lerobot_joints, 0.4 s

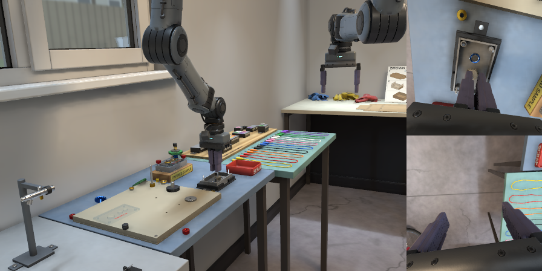R joints 16 -5 -17 81 -1 -98 19, 508 -95 1100, 0 0 -100, 0 100 0, 94. L joints -11 6 1 72 -11 -61 3, 306 287 857, -1 1 -100, 13 99 1, 9. Torso joints 763. Base. Camera -828 -188 1239, 89 40 -21, 40 -91 -6
{"right_j1.pos": 16.2, "right_j2.pos": -5.2, "right_j3.pos": -16.9, "right_j4.pos": 80.6, "right_j5.pos": -0.9, "right_j6.pos": -97.6, "right_j7.pos": 18.5, "right_grip.pos": 100, "left_j1.pos": -10.8, "left_j2.pos": 5.9, "left_j3.pos": 0.8, "left_j4.pos": 71.5, "left_j5.pos": -11.2, "left_j6.pos": -60.6, "left_j7.pos": 2.7, "left_grip.pos": 10, "t1.pos": 763.2, "forward.pos": 0.0, "left.pos": 0.0, "turn_left.pos": 0.0}

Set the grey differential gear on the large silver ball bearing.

{"right_j1.pos": 16.2, "right_j2.pos": -5.2, "right_j3.pos": -16.9, "right_j4.pos": 80.6, "right_j5.pos": -0.9, "right_j6.pos": -97.6, "right_j7.pos": 18.5, "right_grip.pos": 100, "left_j1.pos": -22.2, "left_j2.pos": 4.2, "left_j3.pos": 11.0, "left_j4.pos": 83.1, "left_j5.pos": -15.8, "left_j6.pos": -61.2, "left_j7.pos": 5.1, "left_grip.pos": 23, "t1.pos": 763.2, "forward.pos": 0.0, "left.pos": -0.1, "turn_left.pos": 0.0}
